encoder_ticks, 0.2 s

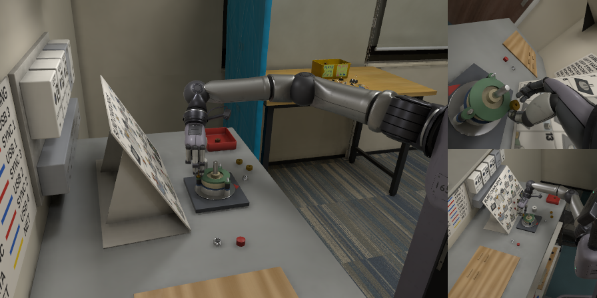R joints 109 84 67 63 -43 -80 -83, 442 -464 81, 6 10 -99, 55 82 12, 27, tips 13 20 104, 20 59 106, 5 59 105, -8 34 55. Torso joints 657. Base. Camera 872 263 546, -51 -74 -43, -83 56 4
3287,2999,2810,2761,1561,1139,1108,27,13,20,104,20,59,106,5,59,105,-8,34,55,657,0,0,2048

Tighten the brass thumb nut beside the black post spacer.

3212,2845,2784,2530,1653,944,844,27,13,20,104,20,59,106,5,59,105,-8,34,56,657,0,0,2048
